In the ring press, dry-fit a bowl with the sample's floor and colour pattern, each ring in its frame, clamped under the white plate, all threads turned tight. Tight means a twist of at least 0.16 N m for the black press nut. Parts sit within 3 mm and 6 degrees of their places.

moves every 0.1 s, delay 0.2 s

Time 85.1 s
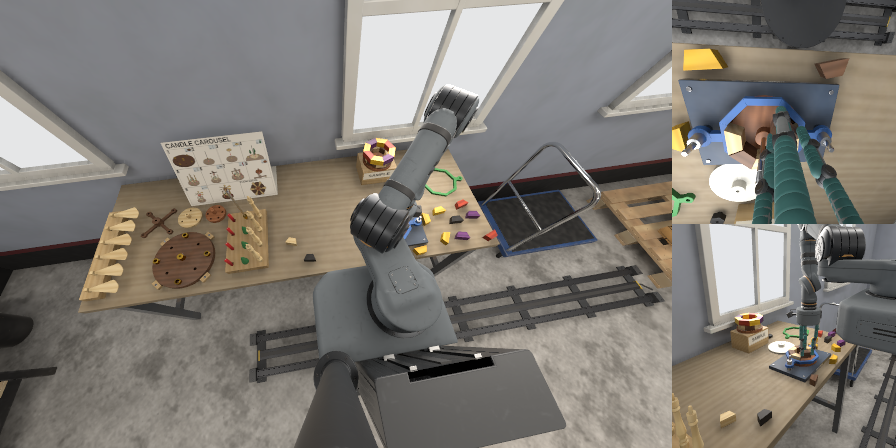C562 R555709356500600500441500419038e560577363

R500504500
R500503499
R499504499
R498505499
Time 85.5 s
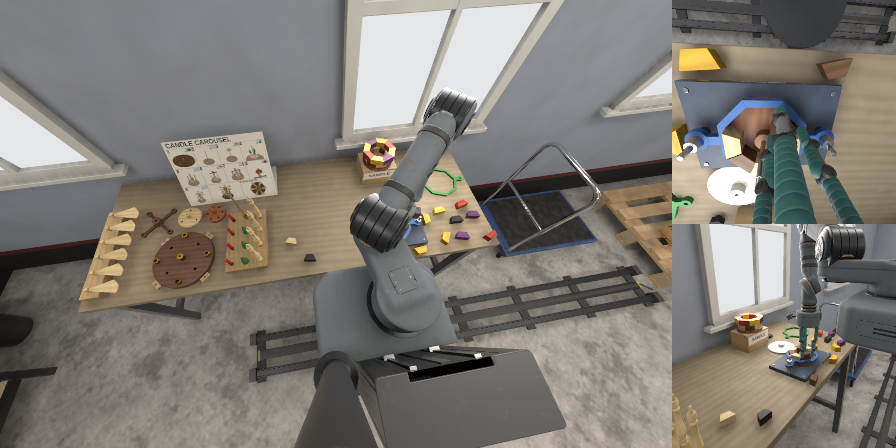C562 R555711356500600500441500419038e560579363

R498505500
R498504500
R499503500
R500502500
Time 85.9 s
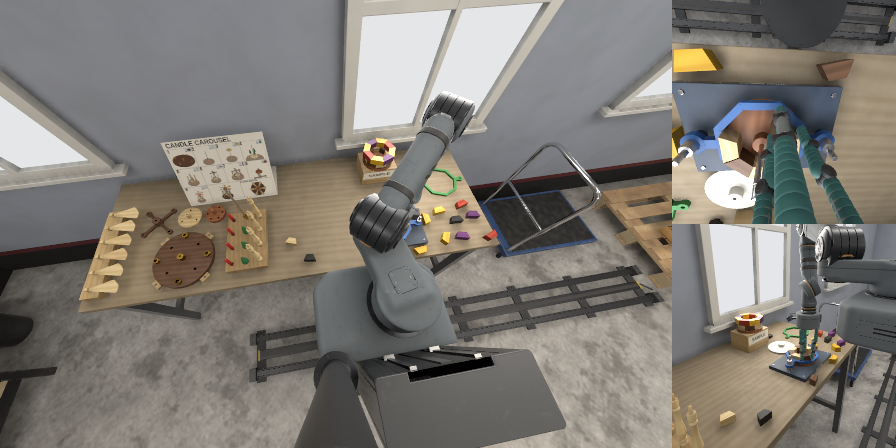C562 R554713356500600500441500419038e560582364

hold
hold
R500501500500500500510
hold
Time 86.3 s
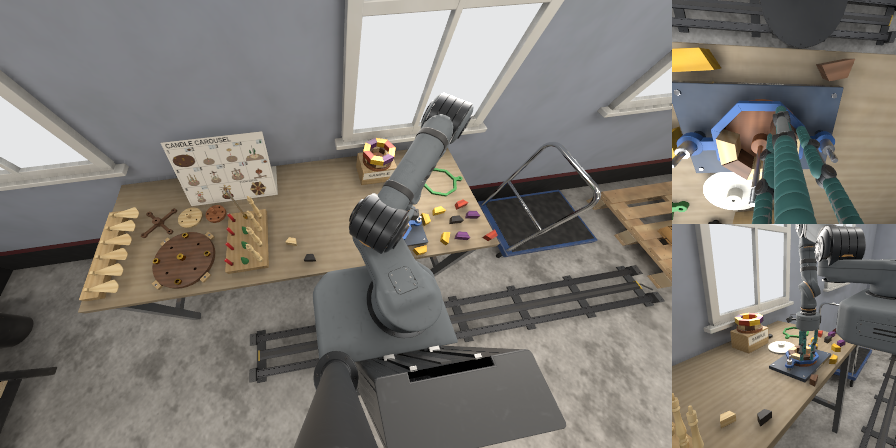C562 R554714356500600500441500419038e560583364

hold
hold
R500496500
R500488500
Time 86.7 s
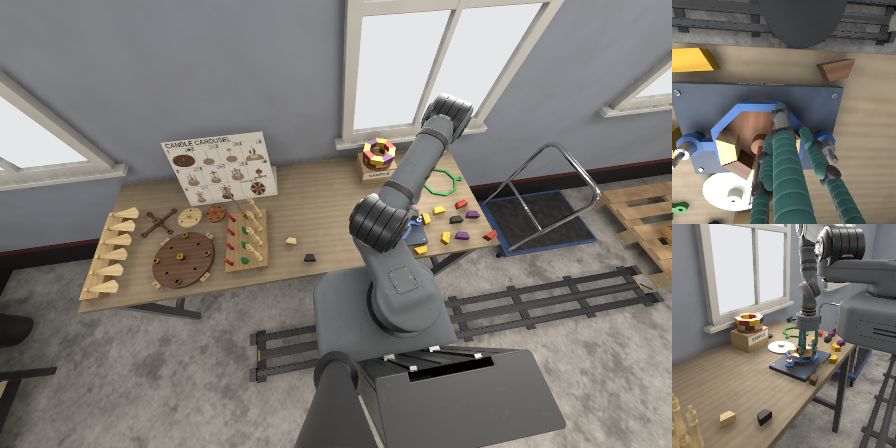C562 R554714356500600500441500419048e560583364

R496482500500499500500
R489481499
R481483499500498500503e477482495
R473486498500497500500e468484492
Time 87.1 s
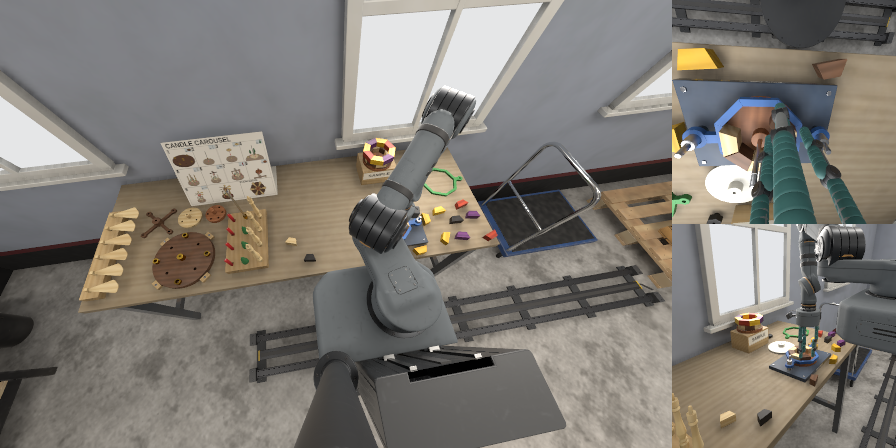C562 R552709356500600500442500419048e558578363

R464488497500496500500e458487489
R456490497500495500500e449489488
R449492497500494500500e442492485
R444495496500493500500
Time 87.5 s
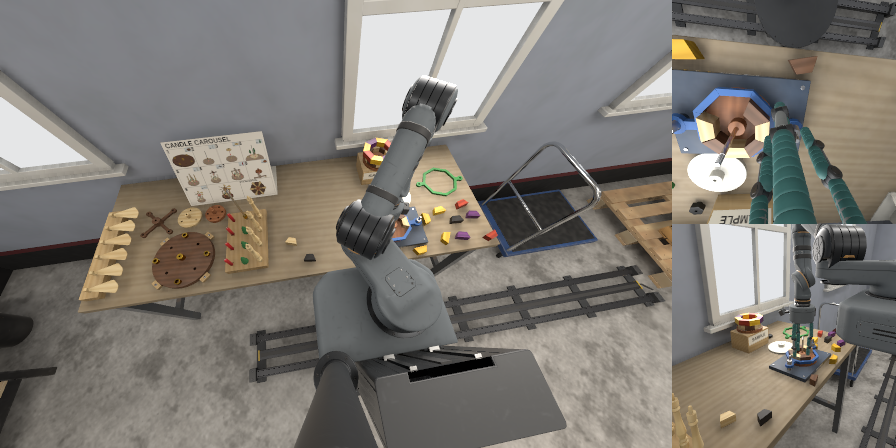C562 R539702355500600500446500416051e545571360

R442497496500493500500
R441500496499492500500
R441502496499491501500
R441503496500491501500
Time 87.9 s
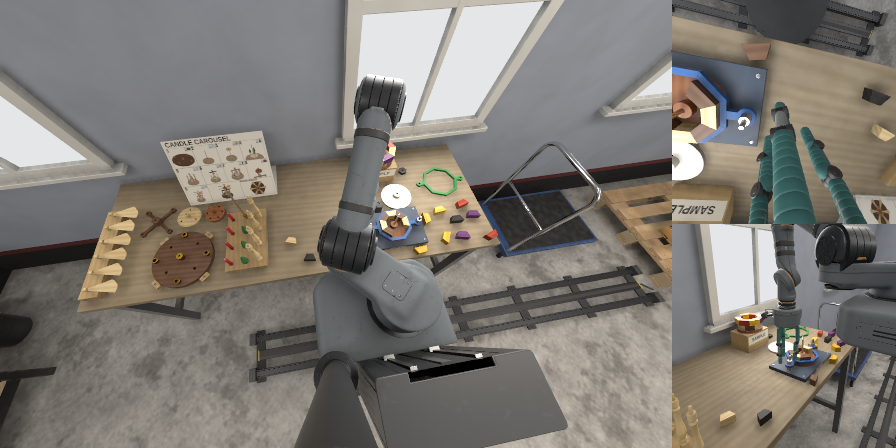C562 R515700354501600500455501411051e518567356

R441504496500491501500e442505481
R441506496500491500500e444507480
R442508496501492500500
R442510497500492501500
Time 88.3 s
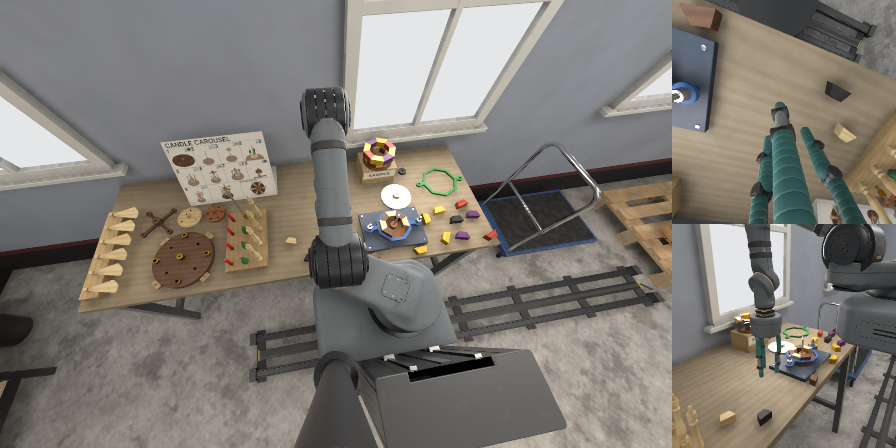C562 R488702352501600499468500405051e491569351

R443512498500493501500
R447514497500494501500
R453514499501495501500e472519470
R462514500501496500500
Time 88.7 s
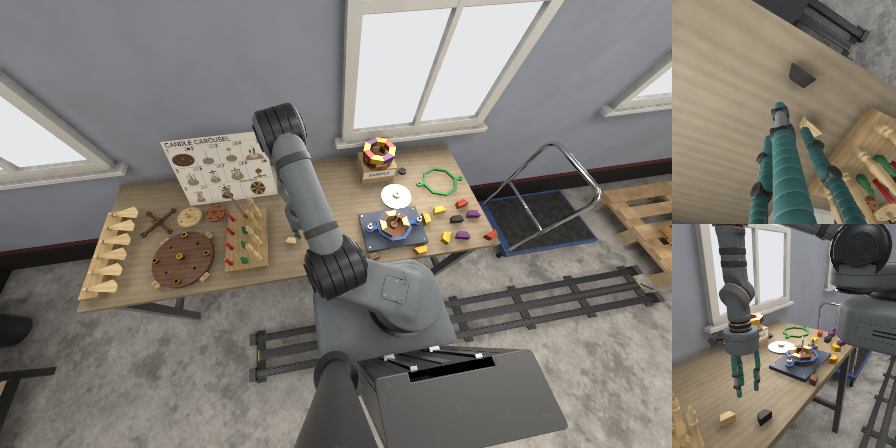C562 R466705350500600499477499403051e469573344

R474514498501497500500
R484516499
R492513502
R497506500
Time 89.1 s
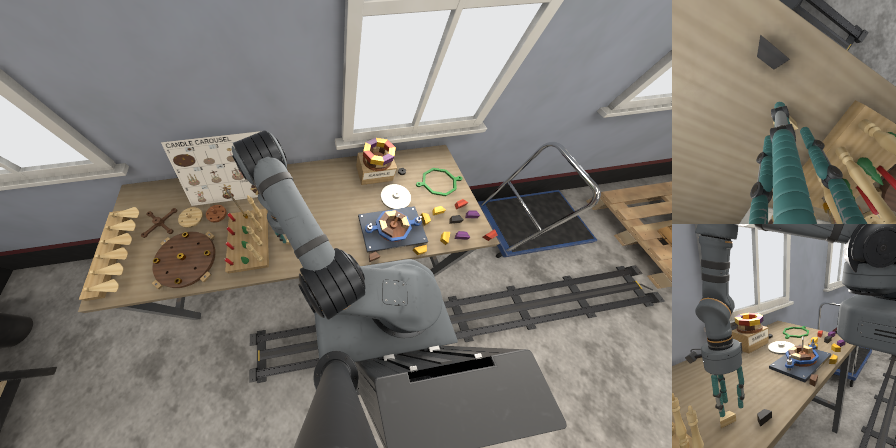C562 R448713350501600500484500401051e458583336

R499501499
hold
hold
hold
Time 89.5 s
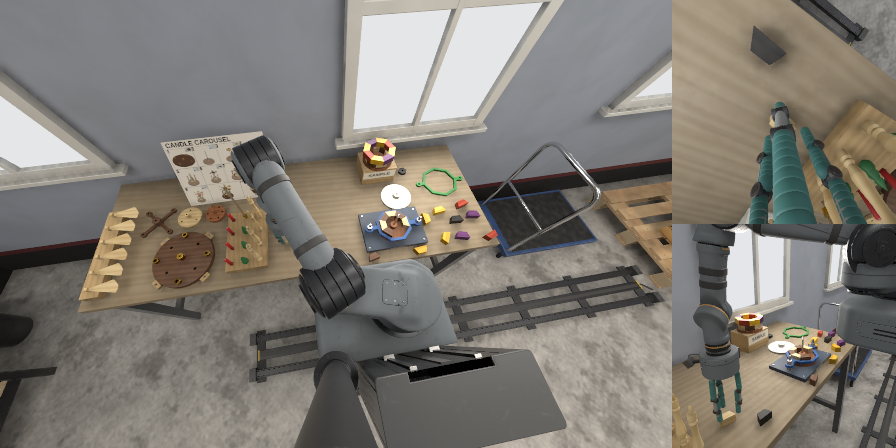C562 R447716350501600500484500401051e456586336

R501508500
R501514499
R500514499
R499510500500499501460
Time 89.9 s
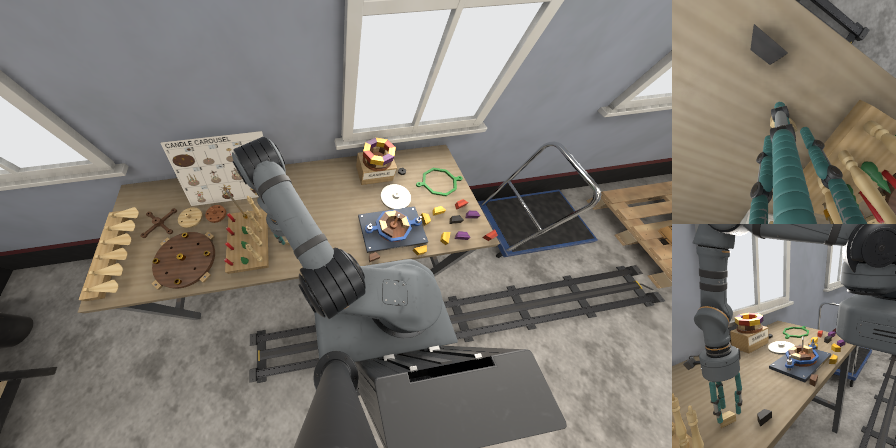C562 R447717350500600500484500401051e456587336

R500506500500499501460
R500502500500500500460
R500500500500500500460
R500500500500500500490
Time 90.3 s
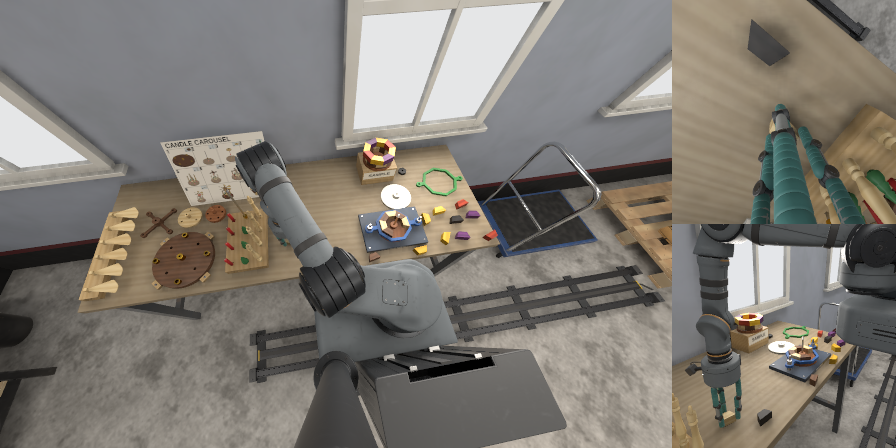C562 R447722349500600500485500401040e455591338

R501500500500500500490
R500499500500500500490
hold
R500499500
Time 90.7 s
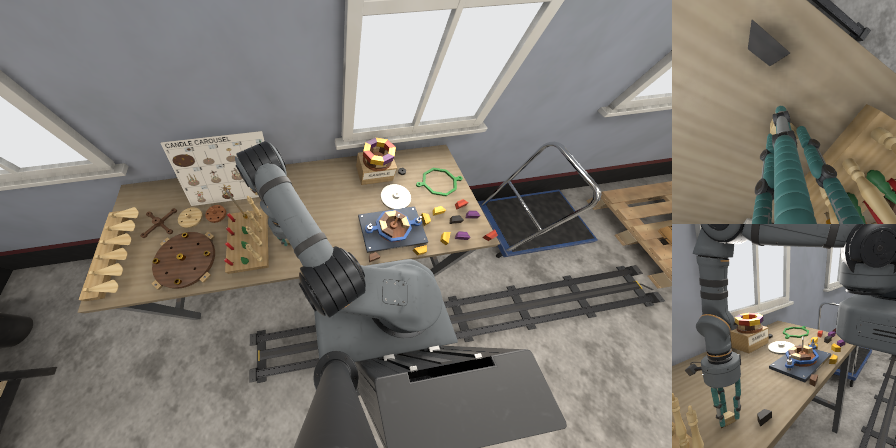C562 R447722349500600500485500401038e455591338

R501493498
R502486496
R507482494
R513481492500499500500
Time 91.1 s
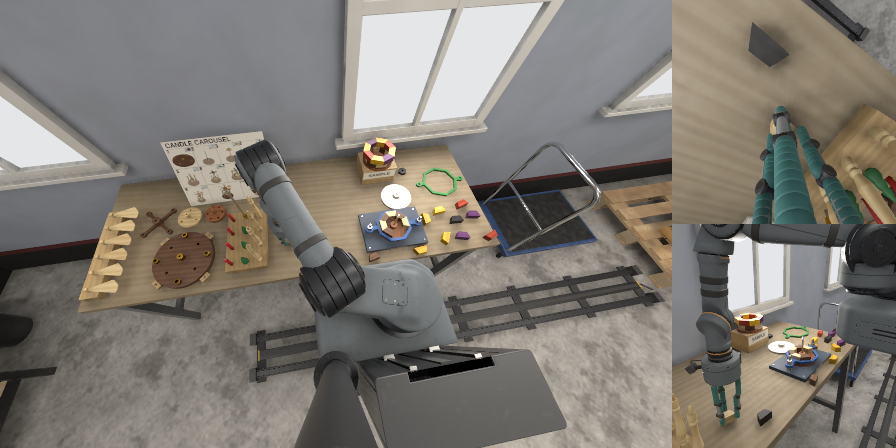C562 R447720349500600500484500401038e456590337

R521481492500498500500
R529481492
R537483493499498499500
R543484494499497500500
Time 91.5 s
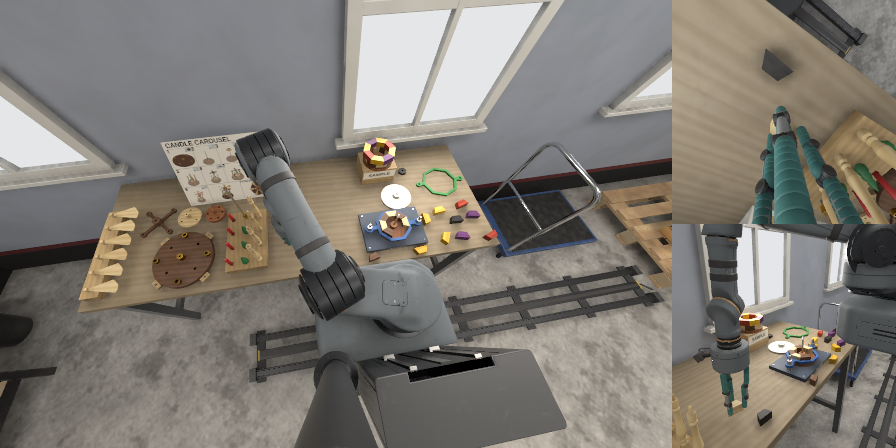C562 R454711346499600501486501401038e460581336

R550486496499496500500
R556487497499495500500
R559488499500495499500
R560489500500495499500
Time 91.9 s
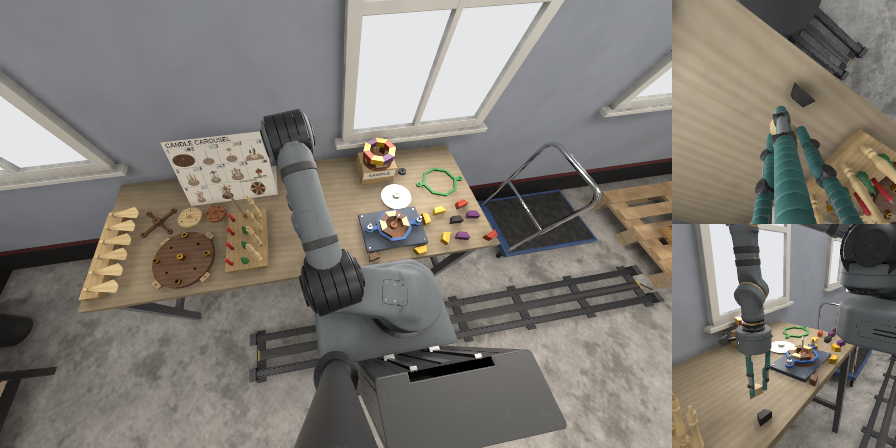C562 R474705343499600500491500400038e474573339

R560492501499495499500
R560494502499495499500
R561495503500494499500
R561496504500494499500
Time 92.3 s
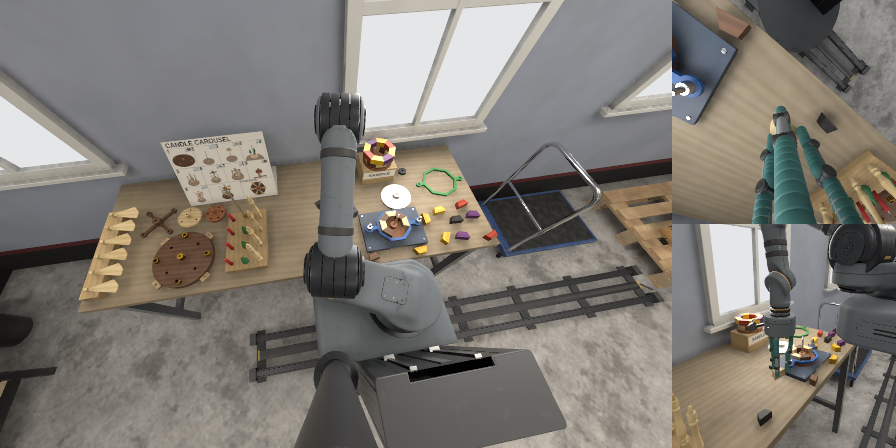C562 R501700343499600500499500400038e499568346

R561498505500495499500
R560499506500495499500
R559501508500495499500
R558502509500496500500
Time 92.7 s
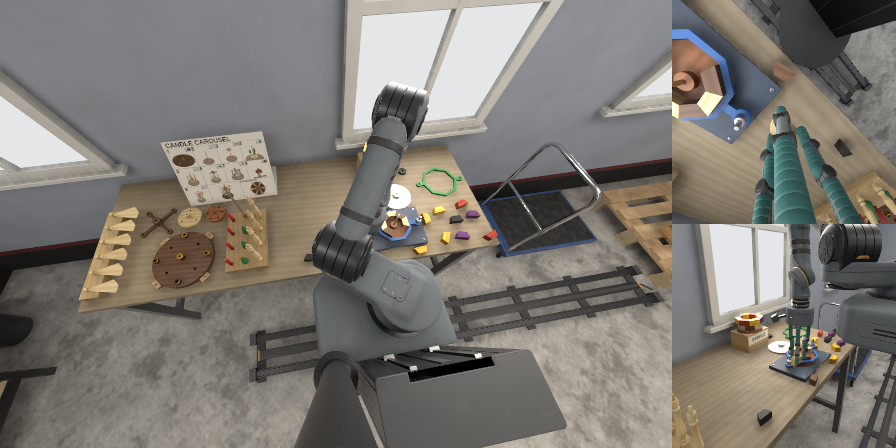C562 R528699345499600500508500400038e527566348

R554504509500496500500
R548506511500497499500
R538508512500498499500
R528509512500498499500
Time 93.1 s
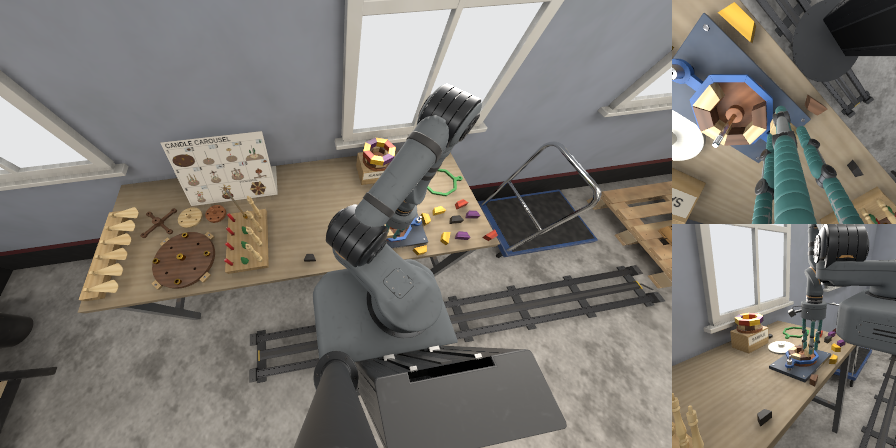C562 R552700348499600500514500401038e550567346

R518510511
R510510510
R504506507
Re477507478
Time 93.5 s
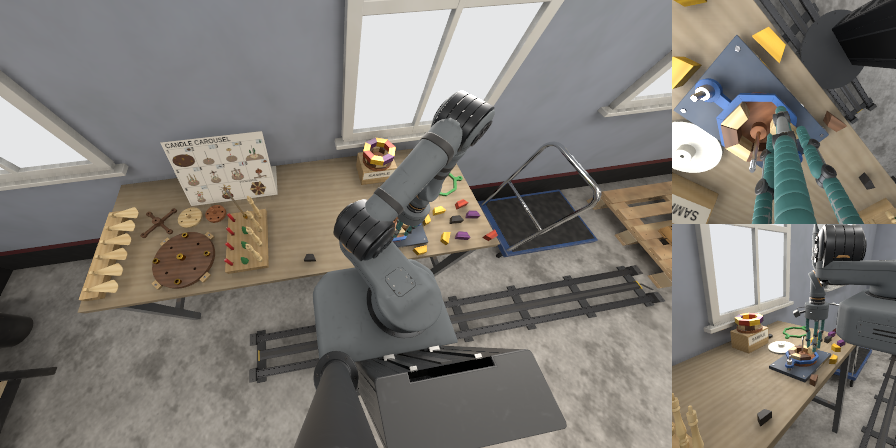C562 R563704353500600500516500401038e559571348

Re476505476
Re454516454
Re461517459
hold
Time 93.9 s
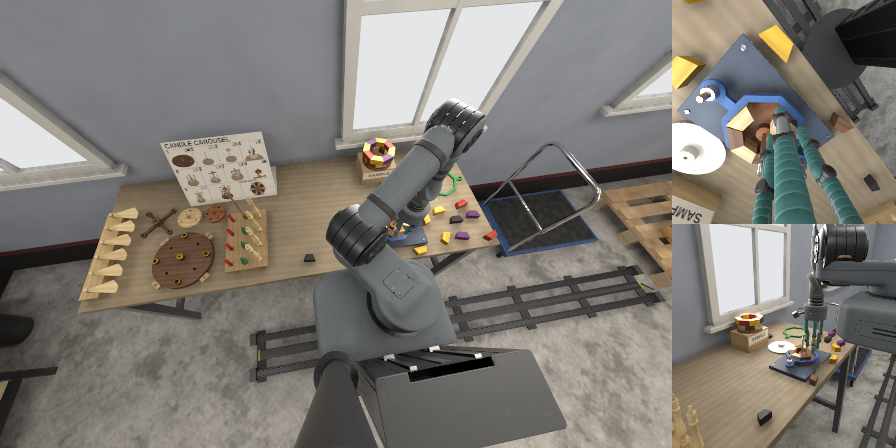C562 R564706354499600500516500401038e555574345

hold
hold
hold
hold
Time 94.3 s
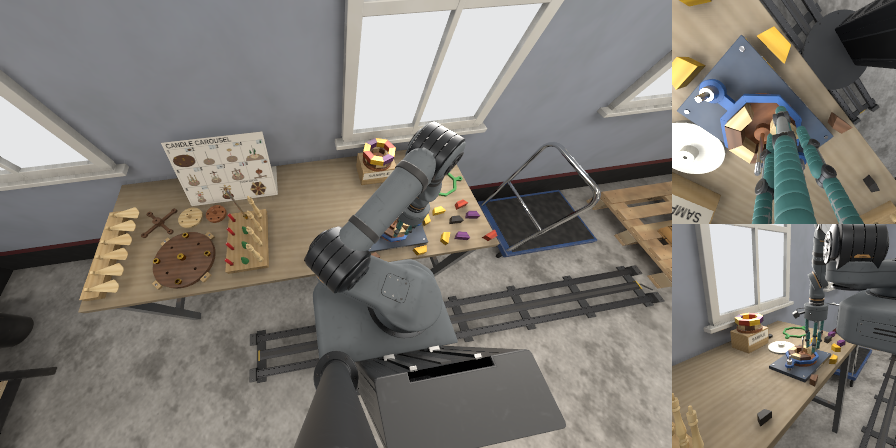C562 R564705354500600500516500401038e545579335

R498499498
hold
hold
hold
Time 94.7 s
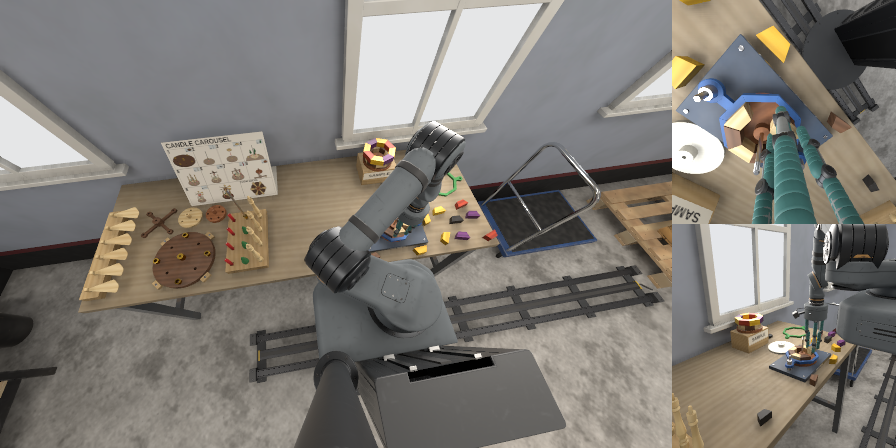C562 R564705354500600500516500401038e546579336

R501501501
R502502502
R502503502
R501504501
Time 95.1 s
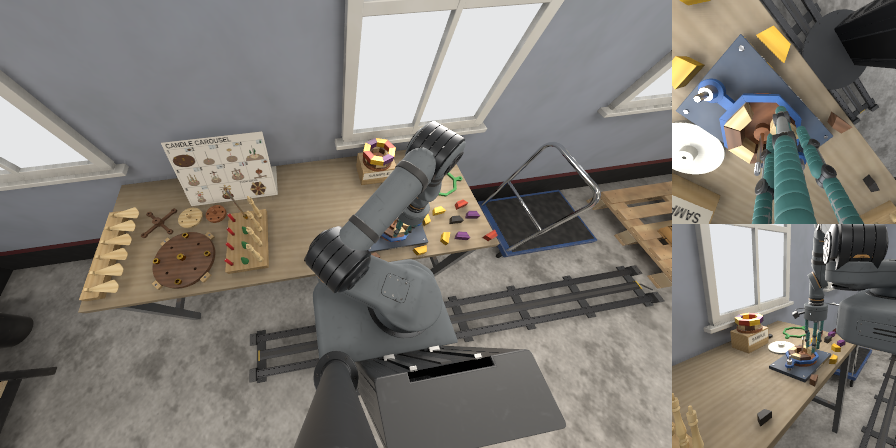C562 R564706354500600500516500401038e546579336

R500505500
R500505500
R500505500
R500506500
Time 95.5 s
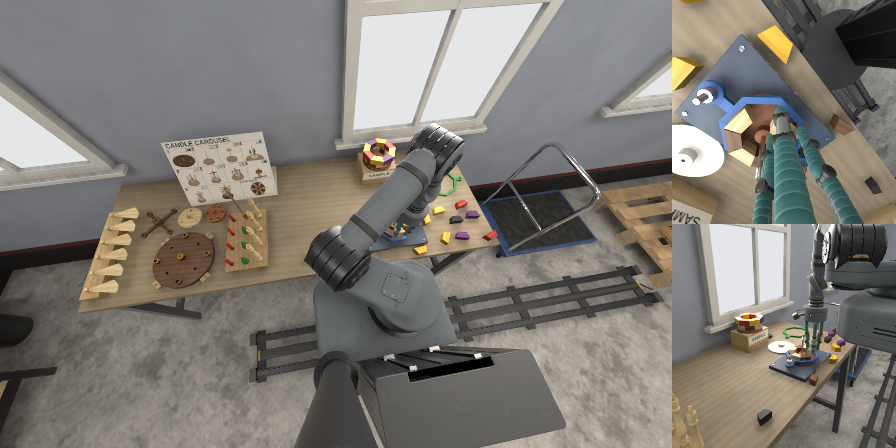C562 R565707354500600500516500401038e546581336

R500506500
R500505500
R500504500
R500504500
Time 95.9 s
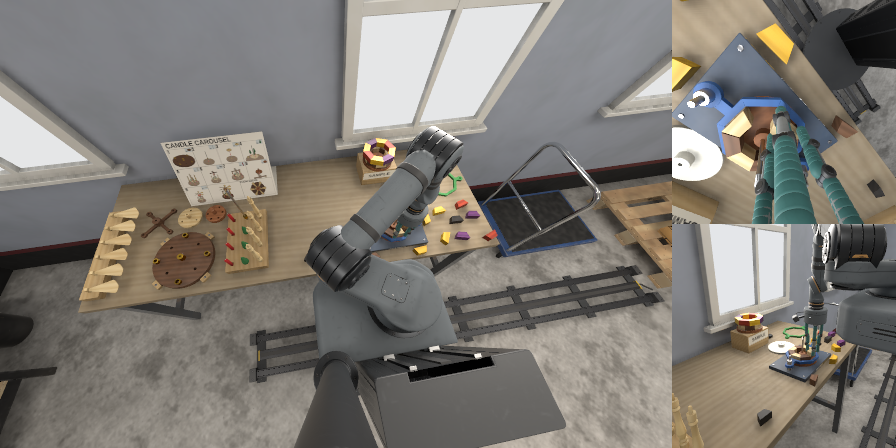C562 R565710354500600500516500401038e547583337

R500504499
R500504499
R500504498
R499504498
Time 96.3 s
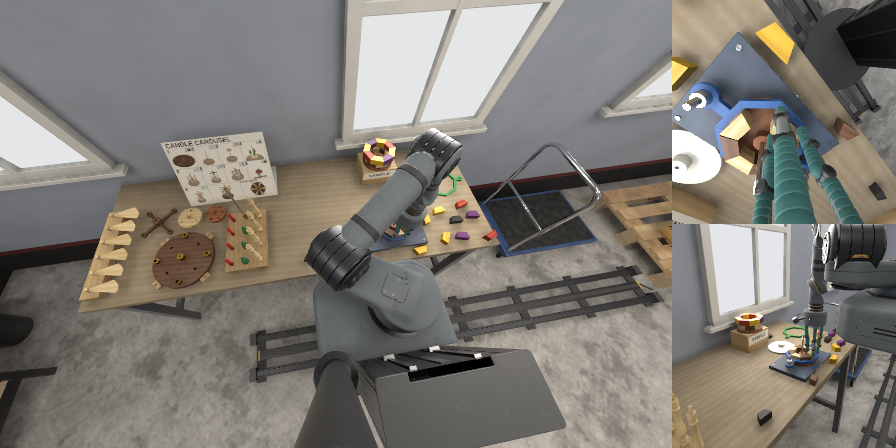C562 R565712354500600500516500401038e548584337

R499504498
R499503499
R500502500
R500501500
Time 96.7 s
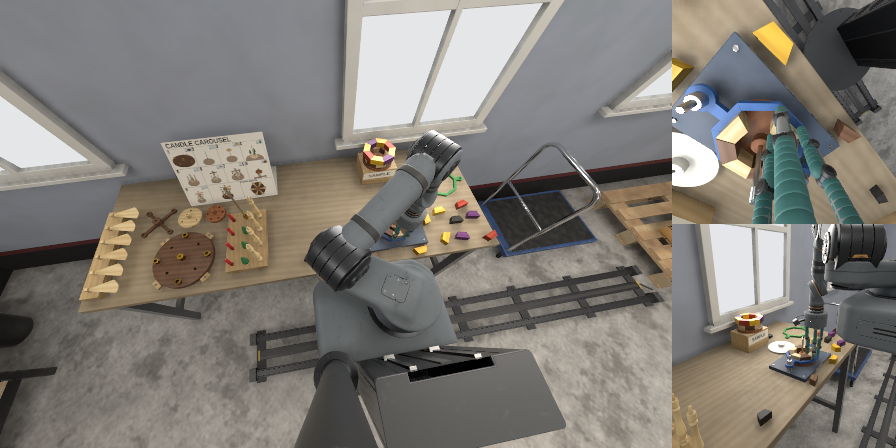C562 R564714353500600500516500401038e548586337

hold
hold
R500500500500500501511
hold
R500501500500500500500
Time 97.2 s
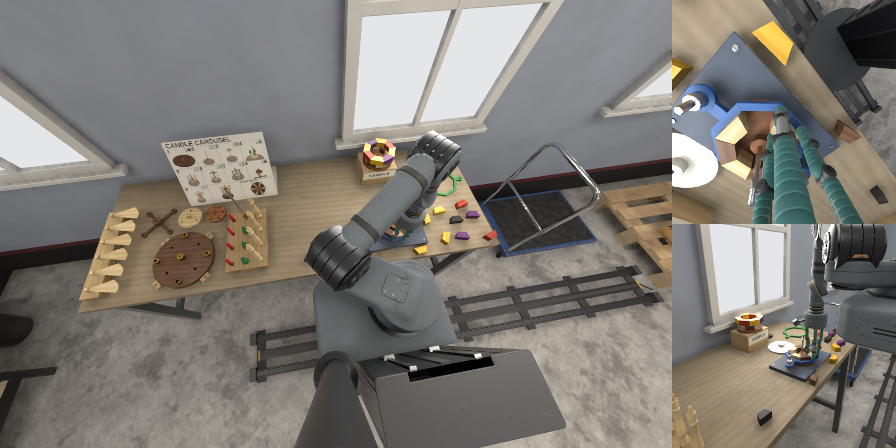C562 R564714353500600500516500401038e548586337

hold
R500497500
R500489500
R497483498
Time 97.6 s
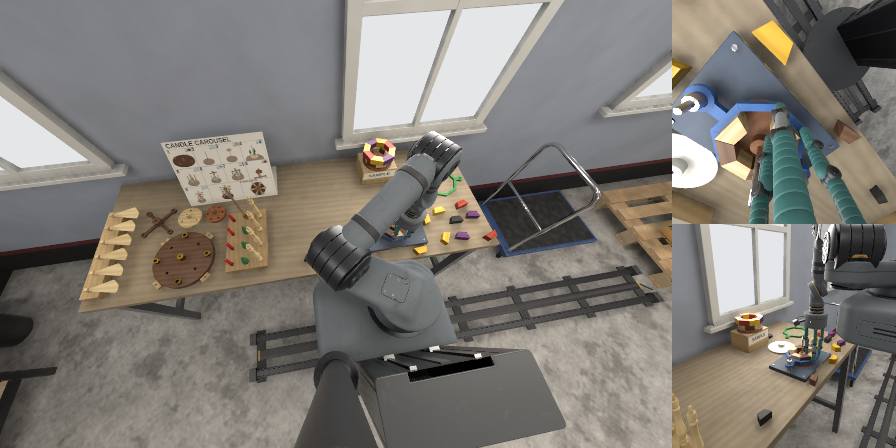C562 R564714353500600500516500401049e548586337

R491482493500498500500
R484485486500496500500
R476491479500494500500
R468498473500492500500
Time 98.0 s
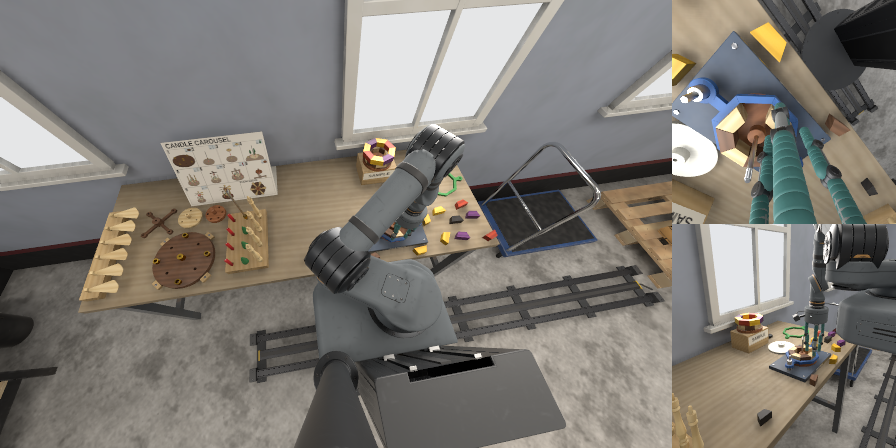C562 R562707351500600500518500402049e546580335

R463506469500491500500
R463512469499491500500
R468516472499492500500e492511501
R474518479499494501500e499515509
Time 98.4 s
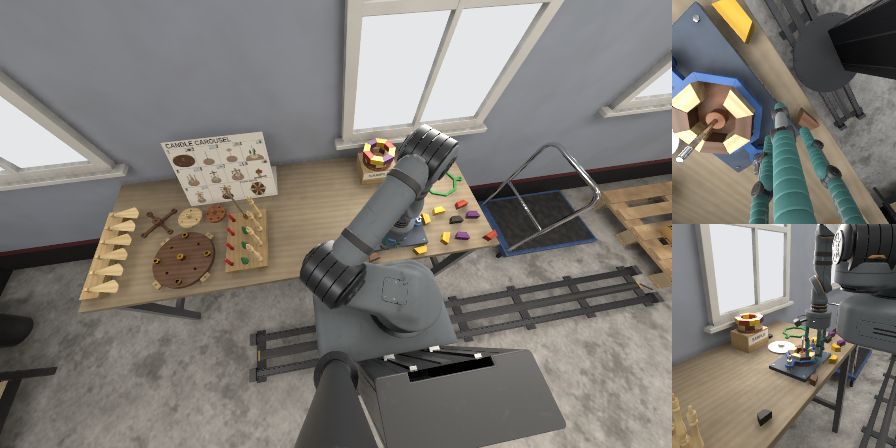C562 R549707341500600501528501404049e540576330

R484518487499496501500e505516511
R492514494
R497507497
hold
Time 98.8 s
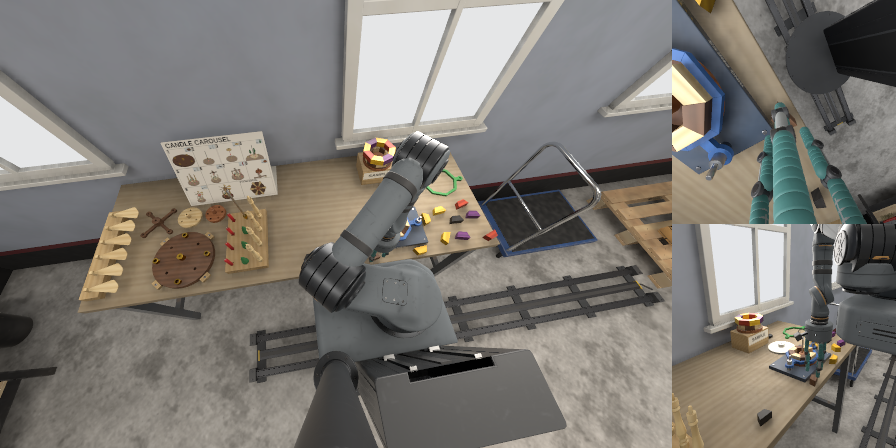C562 R538715331500600500537500407049e539581332

hold
hold
hold
hold
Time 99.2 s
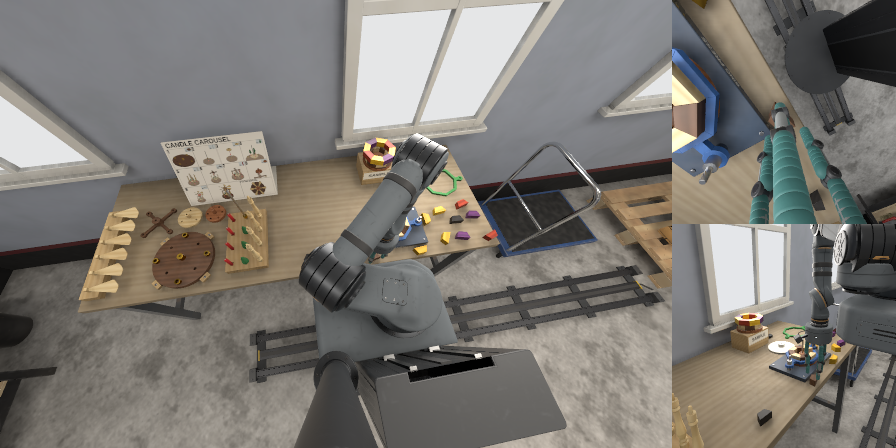C562 R537716331500600500537500407049e539583333

R501500501
R502501502
hold
R500500500
hold
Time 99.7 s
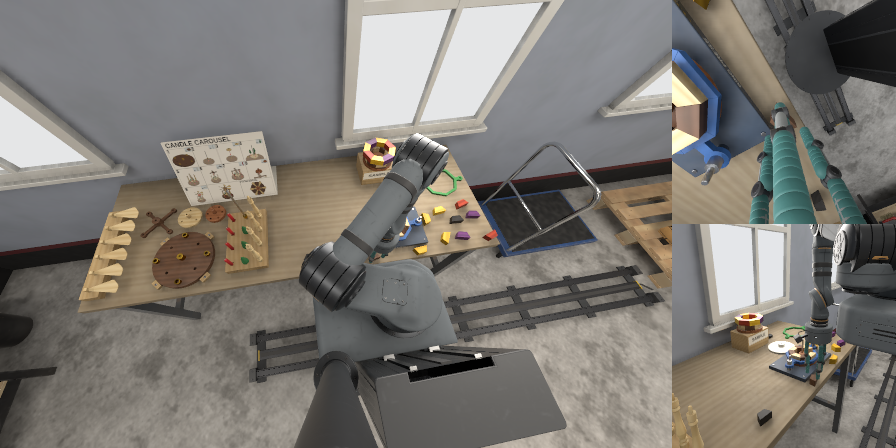C562 R538716331500600500537500407049e539583333

hold
R500505499
R501512498
R501515498
R501512498
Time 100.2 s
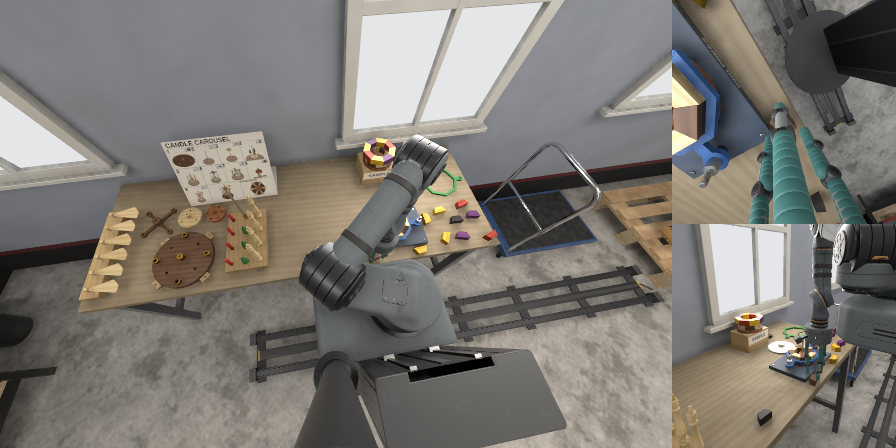C562 R538718331500600500537500407049e539584333

R500507499
R500503500
hold
R500500500500500499460
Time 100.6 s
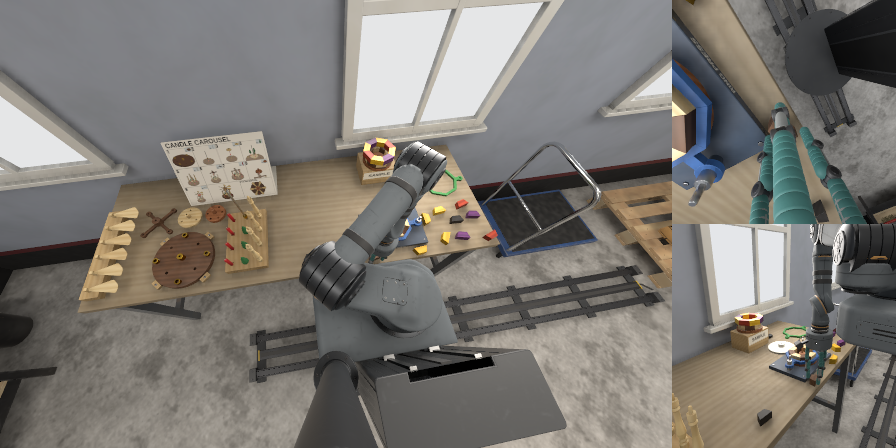C562 R538722331500600500537500407049e541589334

R500500500500500499460
R500500500500500500460
R500500500500500501460
hold
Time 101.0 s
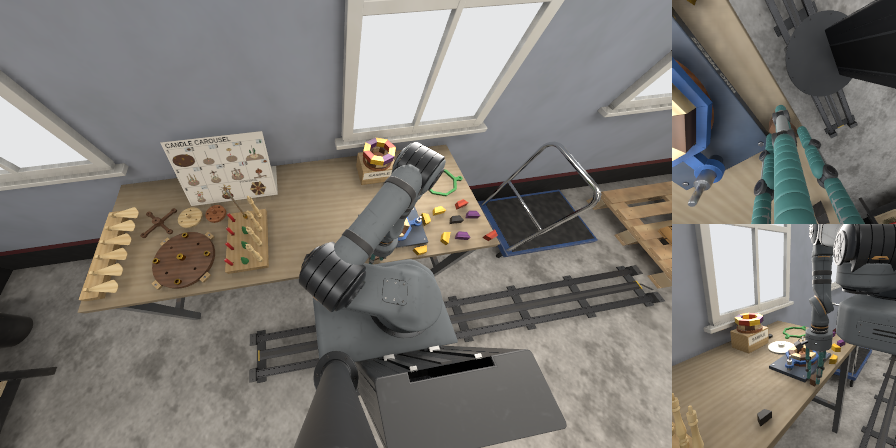C562 R538722331500600500537500407040e541590334

hold
hold
hold
hold
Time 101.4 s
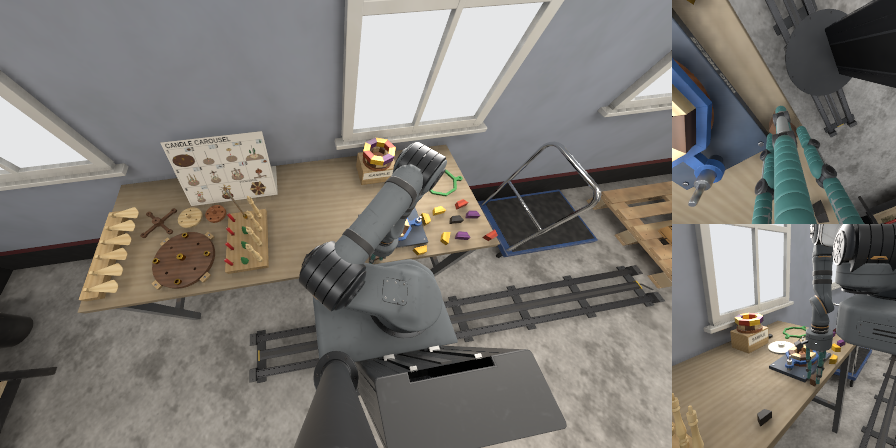C562 R538722331500600500537500407038e541590334

R501496499
R502489498
R507483497500498500500
R513480496500495500500
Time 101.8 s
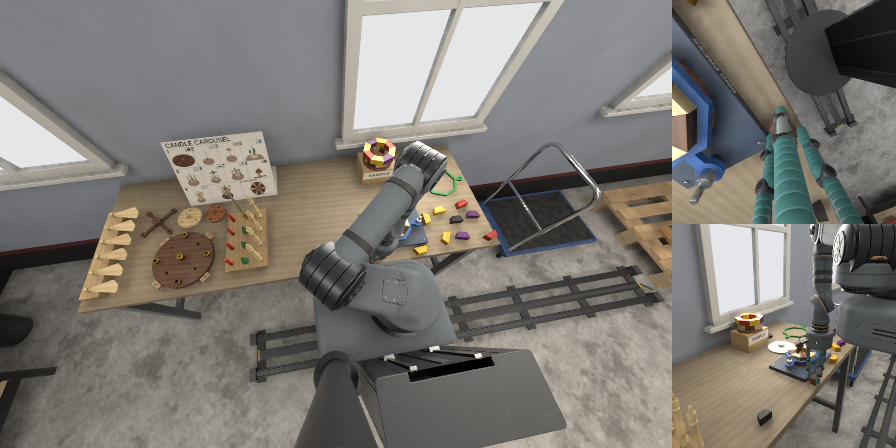C562 R538721330500600500537500407038e541589333

R520478499500493500500
R526477505500491500500
R531479512500488500500
R535481519500485500500
